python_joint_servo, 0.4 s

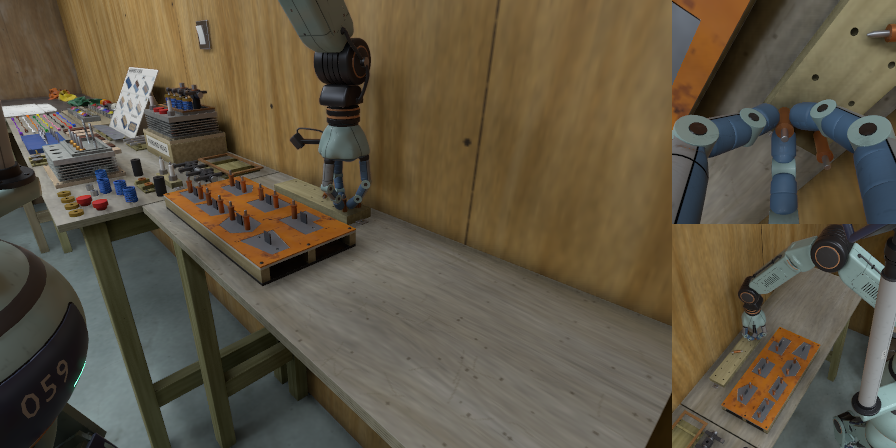R joints -46 47 86 -9 41 8, 374 417 11, 1 0 -100, 71 70 0, 9, tips 0 -12 146, 12 6 146, -10 5 147. Torso joints 279. Base. Camera 343 -292 289, 2 91 -42, 100 -3 -2
arm.servo_j([-0.807, 0.825, 1.508, -0.151, 0.717, 0.140])
arm.gripper.move(0.009)
arm.move_thumb(0.000, -0.012, 0.146)
arm.move_index(0.012, 0.006, 0.146)
arm.move_middle(-0.010, 0.005, 0.147)
torso.move(0.279)
base.move(0.000, 0.000, 0.000)

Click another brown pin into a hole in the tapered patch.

arm.servo_j([-0.808, 0.814, 1.510, -0.150, 0.726, 0.139])
arm.gripper.move(0.000)
arm.move_thumb(0.000, 0.002, 0.139)
arm.move_index(-0.006, -0.004, 0.134)
arm.move_middle(0.009, -0.006, 0.133)
